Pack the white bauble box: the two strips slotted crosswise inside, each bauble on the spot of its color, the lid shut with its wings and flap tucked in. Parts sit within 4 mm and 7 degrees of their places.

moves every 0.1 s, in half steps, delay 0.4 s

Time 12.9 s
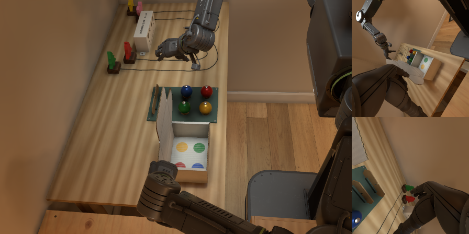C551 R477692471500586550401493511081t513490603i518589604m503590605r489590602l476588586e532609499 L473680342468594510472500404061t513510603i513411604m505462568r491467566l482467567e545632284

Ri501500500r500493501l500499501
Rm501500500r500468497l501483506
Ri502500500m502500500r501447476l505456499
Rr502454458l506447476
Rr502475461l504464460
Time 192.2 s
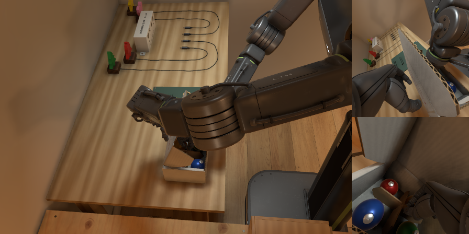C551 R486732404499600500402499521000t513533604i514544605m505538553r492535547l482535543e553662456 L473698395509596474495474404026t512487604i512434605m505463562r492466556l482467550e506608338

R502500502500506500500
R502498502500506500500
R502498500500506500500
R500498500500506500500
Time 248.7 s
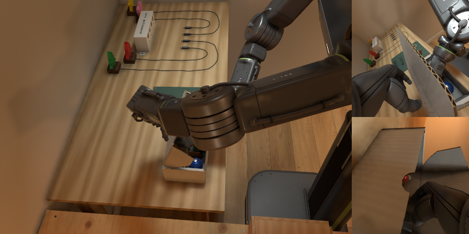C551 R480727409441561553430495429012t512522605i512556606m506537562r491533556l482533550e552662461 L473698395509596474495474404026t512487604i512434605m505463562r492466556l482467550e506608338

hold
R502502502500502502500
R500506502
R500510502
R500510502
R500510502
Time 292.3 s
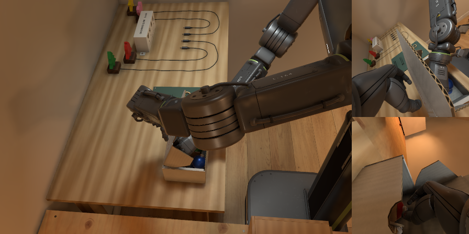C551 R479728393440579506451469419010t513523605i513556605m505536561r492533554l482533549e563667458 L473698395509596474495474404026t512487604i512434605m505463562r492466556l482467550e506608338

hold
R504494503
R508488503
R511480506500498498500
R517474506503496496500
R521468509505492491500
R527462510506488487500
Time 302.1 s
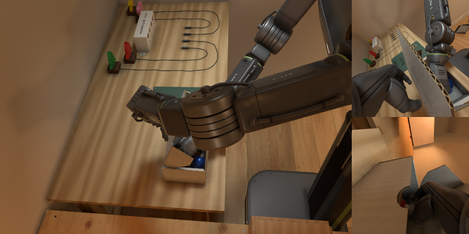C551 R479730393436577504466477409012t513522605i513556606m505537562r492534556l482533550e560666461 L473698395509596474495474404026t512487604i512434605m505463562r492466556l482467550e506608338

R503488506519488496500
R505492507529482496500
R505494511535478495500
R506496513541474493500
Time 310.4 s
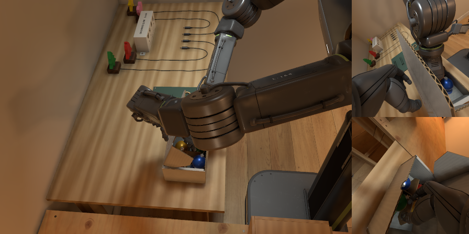C551 R493729407490593536453528416012t513522605i513556606m505537562r492534556l482533550e535646471 L473698395509596474495474404026t512487604i512434605m505463562r492466556l482467550e506608338

hold
R509498507
R507498505
R509498505
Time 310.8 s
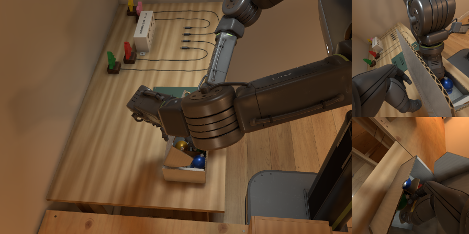C551 R494728408490593536453528416012t513522605i513556606m505537562r492534556l482533550e536646472 L473698395509596474495474404026t512487604i512434605m505463562r492466556l482467550e506608338

R507498505
R507498505i499500499
R507498507e496494503
hold
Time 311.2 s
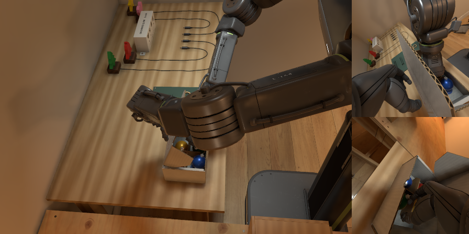C551 R495728409490593536453528416012t513522605i513556606m505537562r492534556l482533550e536646473 L473698395509596474495474404026t512487604i512434605m505463562r492466556l482467550e506608338

R505494505i500501500
R504492503
R500488498
R495486495
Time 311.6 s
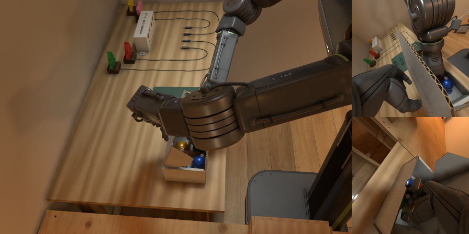C551 R496728410490593536453528416012t513522605i512556605m506537562r492534556l482533550e536645474 L473698395509596474495474404026t512487604i512434605m505463562r492466556l482467550e506608338

R491484491
R489486490
R493490493
R497494496
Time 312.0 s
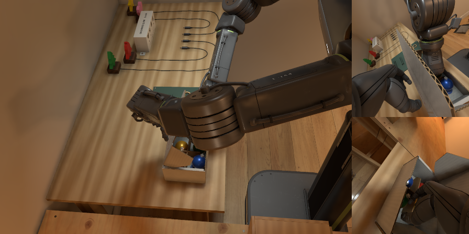C551 R496727410490593536453528416012t513522605i513557605m506537562r492534556l482533550e536645475 L473698395509596474495474404026t512487604i512434605m505463562r492466556l482467550e506608338

hold
hold
hold
R504500497501496494500
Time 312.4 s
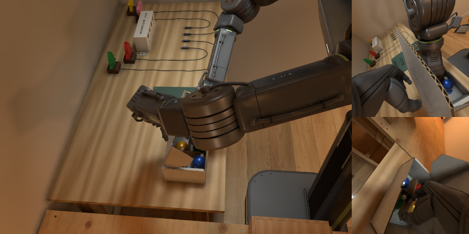C551 R494725408490593536453528416012t513522605i513557605m506537562r492534556l482533550e535644474 L473698395509596474495474404026t512487604i512434605m505463562r492466556l482467550e506608338

R505500491502492488500
R506500485505488480500
R505498480505486478500
R506500483504490482500
R508502483502492488500
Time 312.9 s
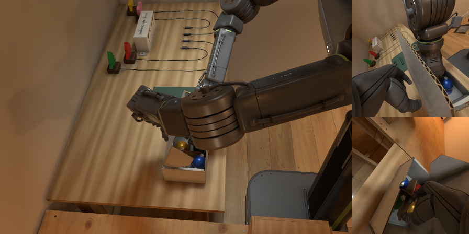C551 R494725408491593536454529416012t513522605i513557605m506537562r492534556l482533550e534643473 L473698395509596473495474404026t512487604i512434605m505463562r492466556l482467550e506608338

R510506487501496494500
R509508491
R507508495
R504508497
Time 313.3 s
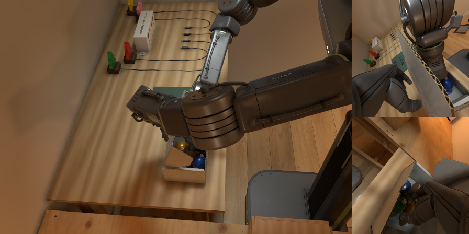C551 R495725405499592538463535414012t513522605i513557605m506537562r492534556l482533550e532642468 L473698395509596474495474404026t512487604i512434605m505463562r492466556l482467550e506608338

R504508499
R504508501
R504506503
R502504502
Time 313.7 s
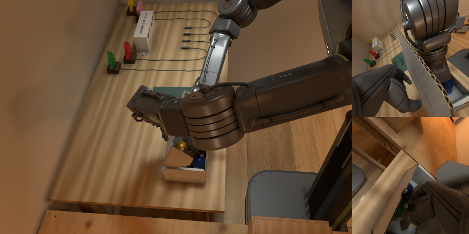C551 R496727404500592538465536414012t513522605i513557605m506537562r492534556l482533550e532643466 L473698395509596474495474404026t512487604i512434605m505463562r492466556l482467550e506608338

R501502504
R501500506
R501500508
hold
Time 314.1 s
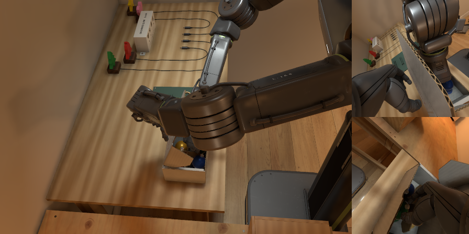C551 R496728403500592538465536414012t513522605i513557605m506537562r492534556l482533550e532643466 L473698395509596474495474404026t512487604i512434605m505463562r492466556l482467550e506608338

R501498506
R501498506
R501496508
hold
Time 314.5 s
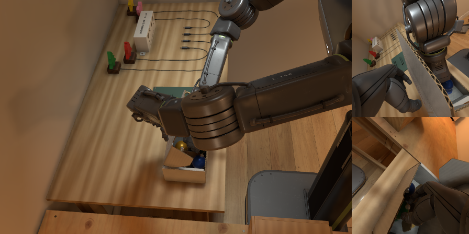C551 R496728404500592538465536414012t513522605i513557605m506537562r492534556l482533550e533643466 L473698395509596474495474404026t512487604i512434605m505463562r492466556l482467550e506608338

R503496506
R503498506
R503498506
R503498506
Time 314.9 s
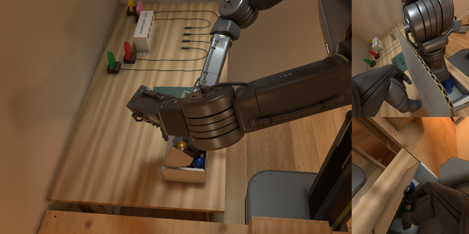C551 R496728405500592538465536414012t513522605i513557605m506537562r492534556l482533550e532643467 L473698395509596474495474404026t512487604i512434605m505463562r492466556l482467550e506608338

hold
hold
R502496500
R502494498
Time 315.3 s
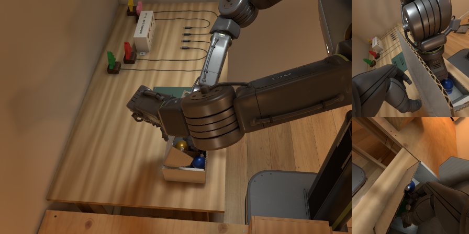C551 R496728406500592538465536414012t513522605i513557605m506537562r492534556l482533550e533643468 L473698395509596474495474404026t512487604i512434605m505463562r492466556l482467550e506608338

R502492498
R501490496
R499490496
R497490494
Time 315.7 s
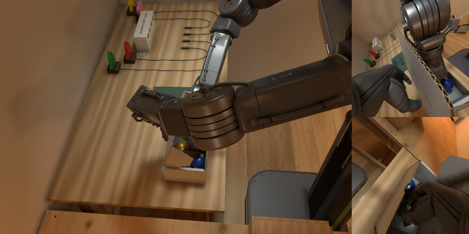C551 R496728406500592538465536414012t513522605i513557605m506537562r492534556l482533550e532643468 L473698395509596474495474404026t512487604i512434605m505463562r492466556l482467550e506608338

R497488494
R497488494
hold
hold
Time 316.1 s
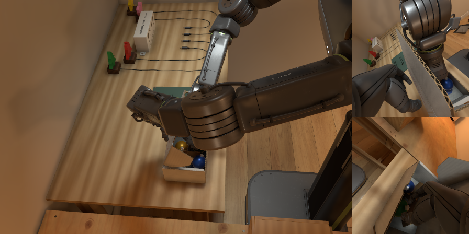C551 R495727406500592538465536414012t513522605i513557605m506537562r492534556l482533550e532642468 L473698395509596474495474404026t512487604i512434605m505463562r492466556l482467550e506608338

R500498500
hold
hold
hold
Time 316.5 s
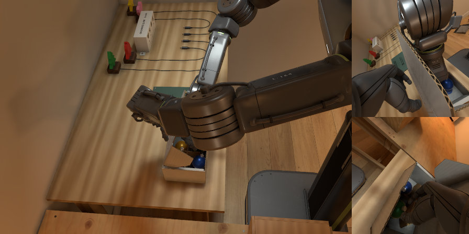C551 R495725405500592538465536414012t513522605i513557605m506537562r492534556l482533550e532642467 L473698395509596474495474404026t512487604i512434605m505463562r492466556l482467550e506608338

R502498502500506500500t500503499
R502498502500512502500t500508498i501496499m500500499r500500499
R502498502499520504500t500501500i500500501m499500500r499500500
R502500502497522506500t500504499i500498500
R502500500497526506500t501508498i501492498m500500498r500500498l500500499
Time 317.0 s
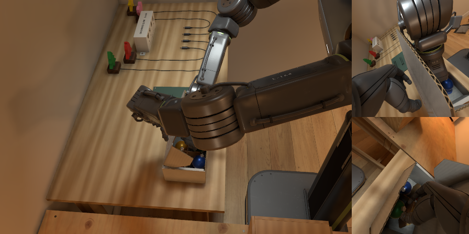C551 R494725405500592538464536414012t513522605i513557605m506537562r492534556l482533550e532642467 L473698395509596474495474404026t512487604i512434605m505463562r492466556l482467550e506608338

R502500502497526506500t500498500i500499500m500500501r501500500l500500501e504506501
R500500502497526506500m500500501
R500500502497526506500r500500501
R500502502497526504500
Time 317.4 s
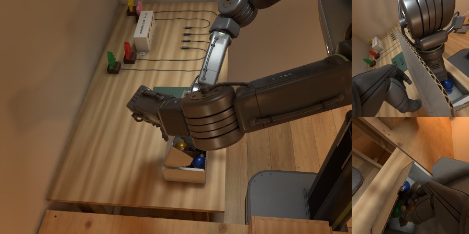C551 R494725405502593537454534418005t513528604i513554605m505537562r491534555l482533549e533643468 L473698395509596474495474404026t512487604i512434605m505463562r492466556l482467550e506608338

R500502502496526503500
R497506504494526499500
R495508505492526497500
R493508505491522495500
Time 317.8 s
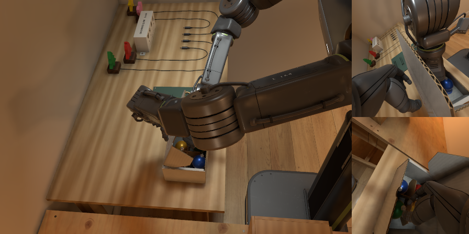C551 R494725405505593536443532424009t513524604i513554605m505537563r492534555l482533550e534644468 L473698395509596474495474404026t512487604i512434605m505463562r492466556l482467550e506608338

R495508505493520495500
hold
hold
hold
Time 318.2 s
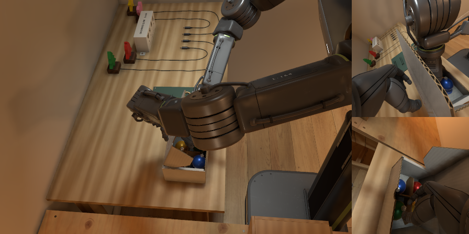C551 R493727405510594532433530432009t513524604i513555605m505537563r492534555l482533551e535646468 L473698395509596474495474404026t512487604i512434605m505463562r492466556l482467550e506608338

hold
R502500500
R502502500500500502500
R504504501
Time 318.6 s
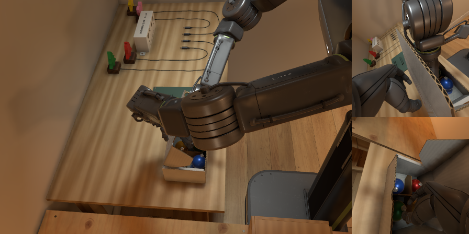C551 R493728406514595528429530436009t513524604i513555605m505537563r492534555l482533551e536647468 L473698395509596474495474404026t512487604i512434605m505463562r492466556l482467550e506608338

R504506501
R504506501
R504506501502500502500
R504506501
R506506501
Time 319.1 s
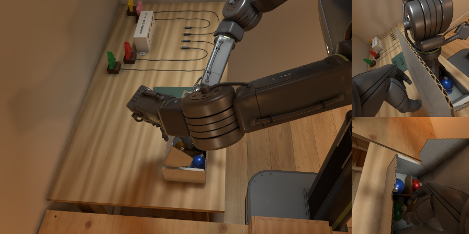C551 R493728406513595528428529437009t513524604i513555605m505537563r492534555l482533551e536647468 L473698395509596474495474404026t512487604i512434605m505463562r492466556l482467550e506608338

hold
hold
hold
R502498502
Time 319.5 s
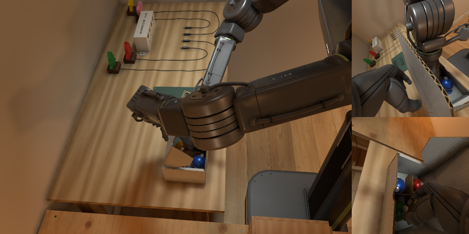C551 R493730406513595529428529437009t513524604i513555605m505537563r492534555l482533551e536648467 L473698395509596474495474404026t512487604i512434605m505463562r492466556l482467550e506608338

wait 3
Rt500502500i500498500
Rt500504500i500496500
Ri500495500
Rt500504500i500495500
Rt500503500i501495500
Rt500499500i500498500
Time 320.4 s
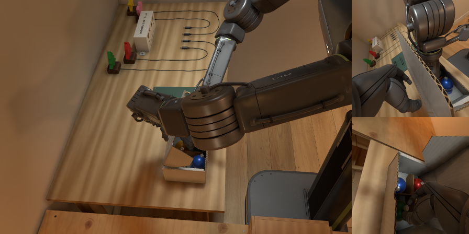C551 R493730406513595529428529437008t513524604i513554605m505537563r492534555l482533551e536648467 L473698395509596474495474404026t512487604i512434605m505463562r492466556l482467550e506608338

Rt500502499i500497499m500500499r500500499l501500499
Rm500500498r500500498l501500498
Rt500505499i500497499m500500497
Rr500500498l500500498
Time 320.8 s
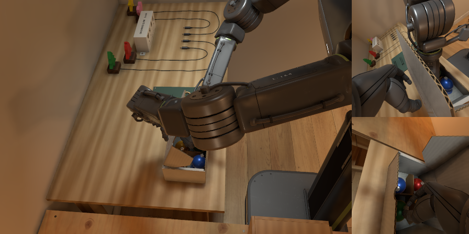C551 R493730406513595529428529437003t513527605i513550606m505537563r492534555l482533551e536648467 L473698395509596474495474404026t512487604i512434605m505463562r492466556l482467550e506608338

hold
hold
R502498500
R502496500
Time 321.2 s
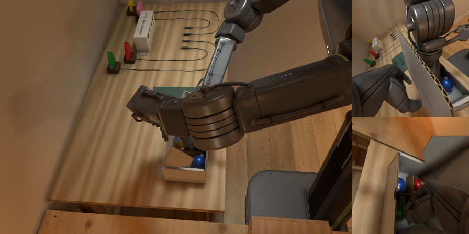C551 R493730406513595529428529437003t513527604i513549606m505537560r492534553l482533549e536648467 L473698395509596474495474404026t512487604i512434605m505463562r492466556l482467550e506608338

R502494500499500504500
R504494503499500508500
R503496504498500512500
R503498506496498514500
